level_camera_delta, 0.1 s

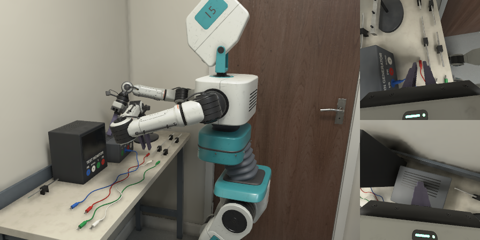R -367 444 1427, -34 89 -30, 4 33 94, 0. L -170 506 1392, 12 90 41, 96 0 -28, 21. Base. Camera 561, 0 25 97, 100 -1 0

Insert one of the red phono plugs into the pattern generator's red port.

R503510502501500498501 L499501501500500500500
